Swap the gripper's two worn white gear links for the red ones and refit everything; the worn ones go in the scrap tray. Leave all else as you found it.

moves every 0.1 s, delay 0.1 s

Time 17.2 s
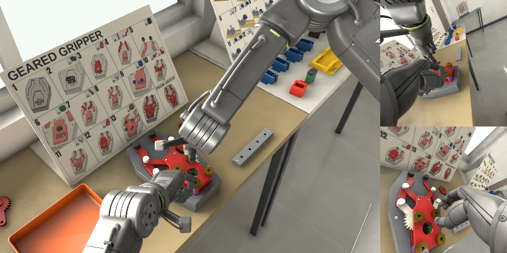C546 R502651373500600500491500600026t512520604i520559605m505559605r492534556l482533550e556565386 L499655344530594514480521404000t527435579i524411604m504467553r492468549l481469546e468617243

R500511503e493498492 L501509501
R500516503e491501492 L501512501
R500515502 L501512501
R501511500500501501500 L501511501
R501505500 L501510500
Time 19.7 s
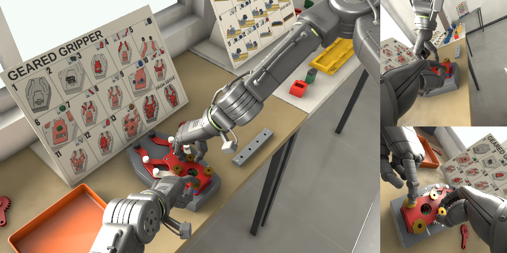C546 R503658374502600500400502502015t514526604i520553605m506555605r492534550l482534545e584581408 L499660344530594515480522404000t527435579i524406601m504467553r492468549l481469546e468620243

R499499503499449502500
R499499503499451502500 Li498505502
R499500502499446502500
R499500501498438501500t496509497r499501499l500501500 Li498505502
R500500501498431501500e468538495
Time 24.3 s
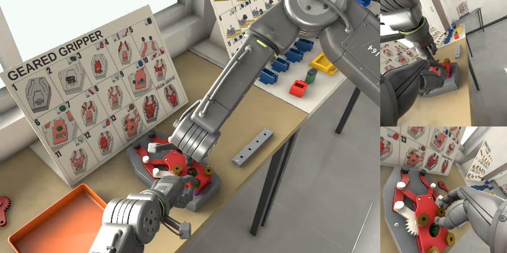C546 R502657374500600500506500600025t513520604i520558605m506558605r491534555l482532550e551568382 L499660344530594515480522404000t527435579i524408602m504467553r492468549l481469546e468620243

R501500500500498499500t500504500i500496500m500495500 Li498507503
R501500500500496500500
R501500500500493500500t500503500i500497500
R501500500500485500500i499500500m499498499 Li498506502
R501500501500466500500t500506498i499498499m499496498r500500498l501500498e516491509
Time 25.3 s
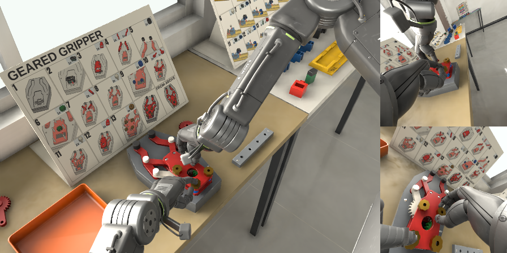C546 R502658374502600499430502571016t514526604i520553604m505554605r492534552l483532547e570573400 L499660344530594515480522404000t527435579i524407602m504467553r492468549l481469546e468620243

R502499501500426502500t499507498m501494498r500500498l500500498e558538535 Li498505501
R502500501500430502500r500500498 Li498505501
R501500501499437502500r500500498l500501498e520502506 Li498506501
R499499502499444502500r500501498e512511506
R498498502499449503500t501505499i500496500r500501498
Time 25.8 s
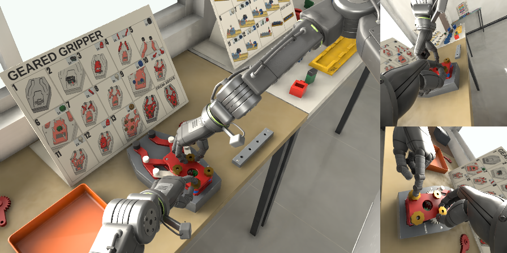C546 R503658374503600501402503481011t513529603i519552604m505553604r492534549l482533544e585581408 L499660345530594515480522404000t527435579i524408601m504467553r492468549l481469546e468620243

R498498502499447502500l500501499
R499499501498441501500t499506498m499496499r500501499 Li498507502
R500499500498434500500t499507498m499495499 Li498504502
R500499499497427500500i499496499r500501499l500501499 Li499503502
R500499498497426500500t499507498e451525483
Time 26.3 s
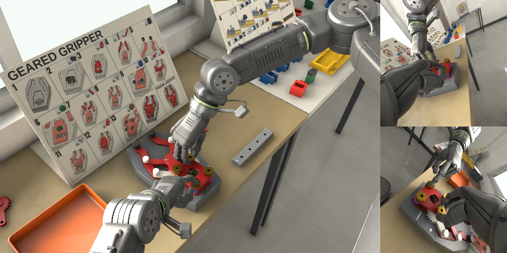C546 R502658375501600503445503417009t514529603i520553605m505550604r492536547l482534543e581597410 L499660344530594515480522404000t527435579i524409602m504467553r492468549l481469546e468620243

R501499497497432500500e448507479 Li500501501e500501502
R502500496498438500500t500503499i500496499m501499500e446483473 Li499500500
R502499497499451500500t500502500l500500501e450465470
R501499499500469500500t500501500i500498499m501500500r500500501
Rt500502500r500499502l500499502 Li499500500
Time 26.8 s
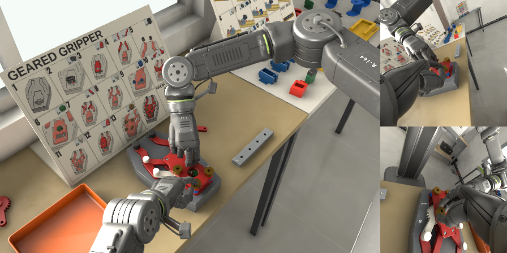C546 R502658374500600500532500405010t513527604i520551605m505549604r492536547l482535543e562592400 L499661344530594514480521404000t527435579i524409602m504467553r492468549l481469546e468621243

R501499501500495500500t500501500r500499503l500499502
Ri500499500m500500501r500499503l501499503 Li499500500
Rt499501500r500499503
Rt499501500l500499502 Li499499500
Ri499498500r500500502
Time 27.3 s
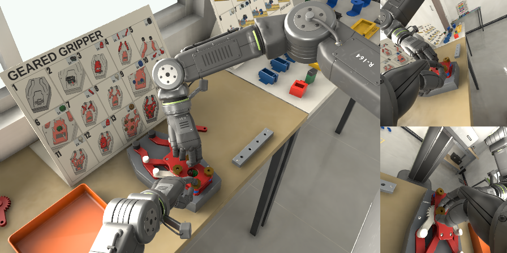C546 R502658374500600500536500407014t513526604i520554605m505551606r492534551l482534546e560590399 L499661344530594514480521404000t527435579i524408602m504467553r492468549l481469546e468620243

Rt500501500i499499500m500499500l500500501
R501499500500502500500t500501500i500499500r499500500
R501499500500503500500t500501500i500500499m500500499r500500499l500500499
R501499501500507500500t500500499i500500499m500501499l500500499
R501499501500512500500t500499500i500501500m500502500e506495503
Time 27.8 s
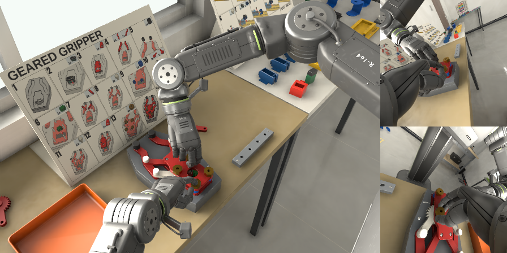C546 R502657374500600500534500406017t513524605i521555605m505552606r492534552l482533547e561590400 L499661344529595514480521404000t527435579i524409602m504467553r492468549l481469546e468620243

R501498500501530500500t500498500i500502500m500502500e522498513 Li500498499
R502498500501551500500t500496500i500504500m500505500e539501522
R501498500500567500500m500506500r500500502l500500501e556506528
R501497500499575501500i499501500r500499503l500500503 Li500497500
R501496499499576502500m500501500
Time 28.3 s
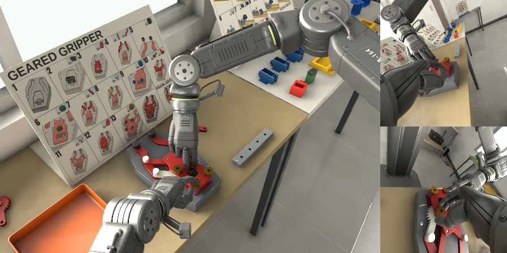C546 R502658374501600502479502402026t513520605i521559605m505559606r492534553l482533547e576590407 L499661344529595514480521404000t527435579i524408602m504467553r492468549l481469546e468620243

R499497498499575502500r500500502e525449496 Li500499500
R499498497498563502500 Li500498499
R501497498498548502500e488434472
R503497500499535501500e488453476
R503497500500528501500e493474485
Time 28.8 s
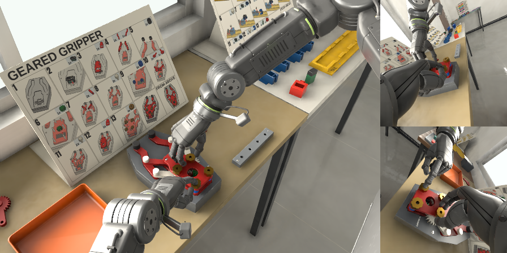C546 R502657374501600501409501459026t513520604i520559605m505559606r492534555l482533550e579568402 L499661344530594514480521404000t527435579i524408602m504467553r492468549l481469546e468620243

R502499499500526500500e502499500
R501499498500528500500e510522514
R500500499500541500500e512541522
R499499501501557501500
R498498502501570502500
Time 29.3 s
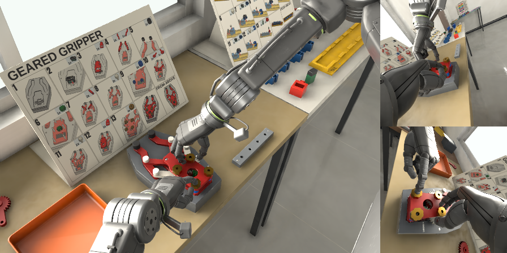C546 R503657374503600500400503497026t513520604i520559605m505559606r492534555l482533550e581575406 L499661345529595514480521404000t527435579i524409602m504467553r492468549l481469546e468620243

R498498501502576503500e459515489
R499499499501578502500e443493471
R500501498501578501500e432471451 Li500497499
R500501499502578500500e430458433
R501500500503576499500e439468435
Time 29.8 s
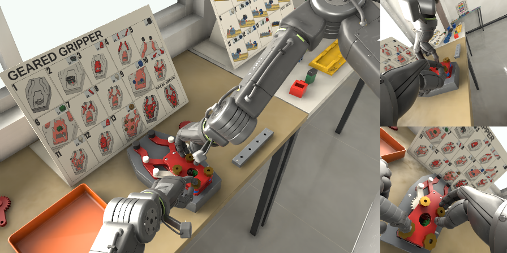C546 R502658374500600498447502585026t513520604i520559605m505559606r492534555l482533550e562572394 L499661344529595514480521404000t527435579i524408602m504467553r492468549l481469546e468620243

R501498500503557499500
R501498500502534499500 Li499500500
Li499501501
R502500500500504500500
hold
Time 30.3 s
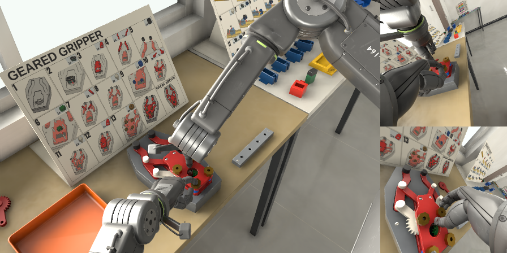C546 R502657374500600500505500600026t513520604i520558605m505559606r492534555l482533550e552568383 L499661344530594514480521404000t527435579i525407602m504467553r492468549l481468546e468621243

Li499500500
hold
hold
R501499500500499500500t500505500i500495500m500494500
R501499500500497500500
R501500500500493500500t500501500i500499500m500499500
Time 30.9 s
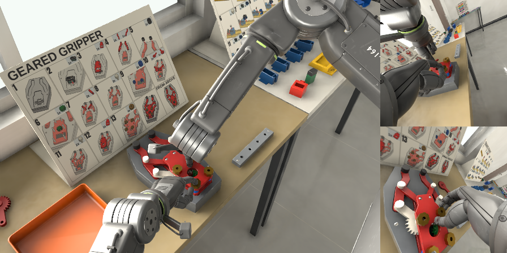C546 R502657374500600500504500600020t513523605i520555605m505555606r492534555l482533550e552568383 L499661344530594514480521404000t527435579i524408602m504467553r492468549l481468546e468621243

R501500500500486500500t500505499i500499500m500498499
R501500500500468500500t501510498i500497499m500496498r500500498l501500498e514491509
R501500500500448500500t501512496i499495498m500495497
R501500500499432500500m500496498r500500497e545508542
R501500499499425500500t500513497i499495499m500495499l500500498e562534562
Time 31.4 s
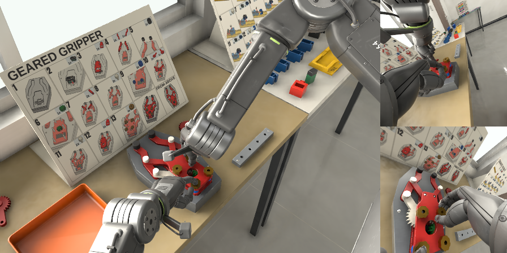C546 R502658374501600500448501585016t514525604i519554605m505553604r492534553l482533548e559566388 L499661344530594515480521404000t527435579i525408602m504467553r492468549l481468546e468620243

R502499500499423501500t500512497r499500498e573552566
R502499502500423502500t500509498i500495499r499500498l500500498e572550554 Li498500500
R502499502500426502500i500496499m500494498r500500498l500500498e560539536
R502499502500429502500t498506498r500500498
R501499501499435502500t498505499i500498500m500496499r500501498l500501498e522503507
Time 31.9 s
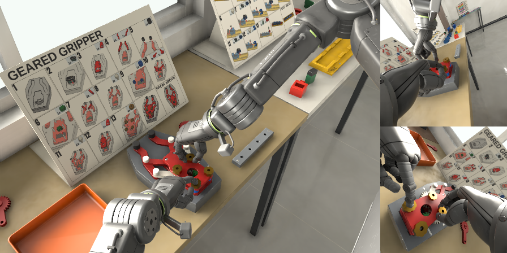C546 R503658374503600500400503509010t514529604i520551604m505552605r492534550l482533545e583581408 L499661344530594515480521404000t527435579i524407602m504467553r492468549l481469546e468621243

R499499501499442503500t499504499i499499500m501498499r500501498e513509506 Li499500500
R498499501499447503500t500503500i499499500e506530508 Li501500500
R498499501499446502500t500501500m501498500r500501500l500500501
R499499501499440501500t500501500r500500502l500500502
R500499500498433501500t499501500i500499500m500499500r500499503l500499503
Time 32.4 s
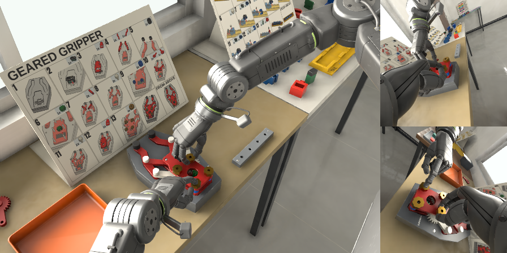C546 R502658375502600502430503429011t513527604i520552605m506551605r492535549l482534545e586591411 L499661345529595514480521404000t527435579i525407602m504467553r492468549l481468546e468621243

R500499498498428500500r500499503e462534491
R501499498497427500500e451522484 Li499500500
R501500497498432500500m500499500r500500502l501500501e447504479 Le500500501
R501500497498438500500l501500501e446483473
R501499498499451500500l500500501e450465470
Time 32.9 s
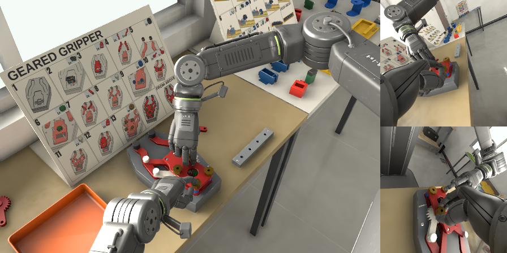C546 R502658374500600500509500400013t513526605i520552605m505551605r492534553l482533547e569598405 L499661345529595514480521404000t527435579i525407602m504467553r492468549l481469546e468620243

R501499500500469500500r500500501l500500501 Li499501500
R500499501501485500500t500502499i500501500m500501500
Rt500503499i500499500m500499500
hold
Li500501501
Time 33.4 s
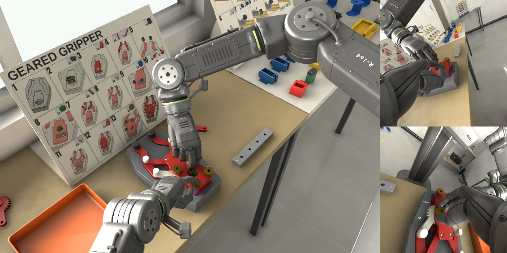C546 R502658374500600500536500407014t513526604i520553606m505552606r492534554l482533548e560590399 L499661344529594514480521404000t527435579i524408602m504467553r492468549l481468546e468620243

hold
R501500500500501500500t500501500i500499500m500499500
R501500500500503500500t500501500i500500499m500500499
R502499500500507500500t500499500i500501500m500501500e502496501 Li499500500
R502498500500512500500t500498500i500502500m500503500
R501498500500530500500t500497500i500503500m500503500e523498513 Li499500500
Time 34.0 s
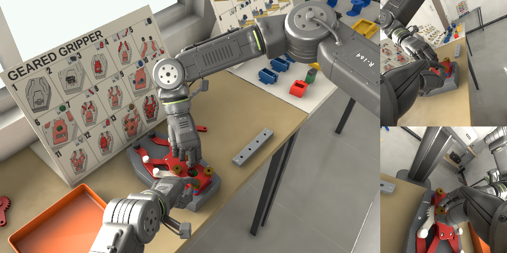C546 R502658374500600500530500404016t513525605i520554606m505553606r492534554l482533548e561589400 L499661344530594514480521404000t527435579i524408602m504467553r492468549l481468546e468620243

R501497500501550500500t500495500i500505500m500506500e541505523
R501498500500567500500r500500501l500500501e555508528
R501497500500575501500m500503500
R501497499499576502500r500500501l500500501e545475512
R499497498499575502500
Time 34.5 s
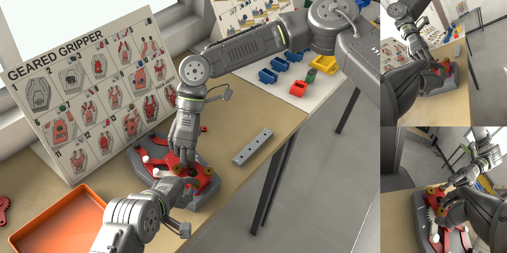C546 R502657375501600502458503409025t512520605i520559606m506558606r492534554l482533549e579588408 L500661345529594514480521404000t527435579i524408602m504467553r492468549l481469546e468620243

R500497497498562502500m500501500r500500501 Li500499500
R501497498498547502500e489437473
R502497499499535501500e488454476
R503498500500529500500e492474485 Li500499499
R502499499500527500500e502499500
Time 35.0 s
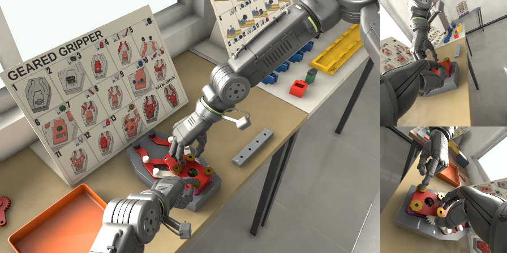C546 R502657374501600501407501463026t512520605i520559606m506559606r492534555l482533549e579567401 L499661344530594514480521404000t527435579i524408602m504467553r492468549l481468546e468621243

R501499498500528501500e511521514
R500500498500540501500e513548524
R499499500501557501500e502555521 Li499500500
R499498503501570501500
R499498503501577502500e460518490
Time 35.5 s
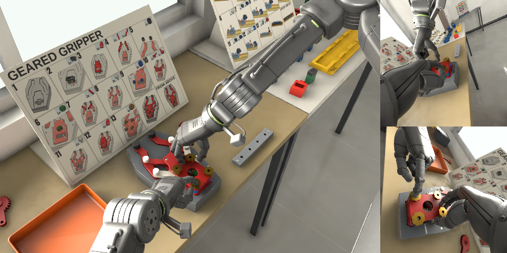C546 R503657374503600500403503526026t512520605i520559606m506559606r492534555l482533549e581581407 L499661345529595514480521404000t527435579i524409602m504467553r492468549l481468546e468620243

R499499500501578502500e441486469 Li500499500
R499500498502578501500e429461448
R500500499503578500500e428455434
R501500500503576499500e437462432
R501499500503557499500i499500500l501500501e457476448
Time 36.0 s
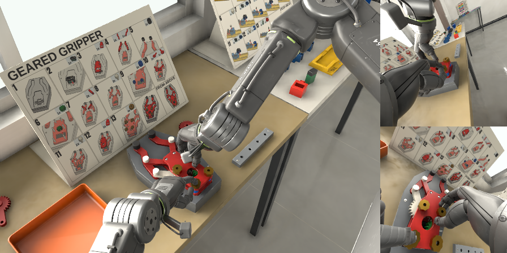C546 R502658374500600499476501597026t512520605i521559606m506559606r492534556l482533549e557570390 L499661344530594514480521404000t527435579i525408602m504467553r492468549l481469546e468620243

R501499500502533500500
R501499500501514500500
hold
hold
Li499500500
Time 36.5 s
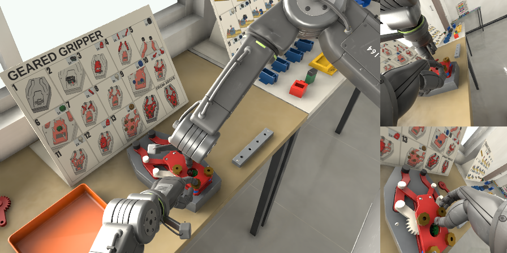C546 R502658374500600500506500600026t512520605i520559606m506559606r492534556l482533550e551568382 L499661344530594514480521404000t527435579i524408602m504467553r492468549l481468546e468620243

R501499500500499500500t500505500i500494500m500494500
R501499500500498500500t500505499i500497499m500497499l500500499 Li499499500
R501499500500495500500t500502500i500498500m500498500l500499500
R501500500500491500500t500501500i500498500m500498500
R501500501500480500500t500506499i500496500m500496499r500500499l500500499
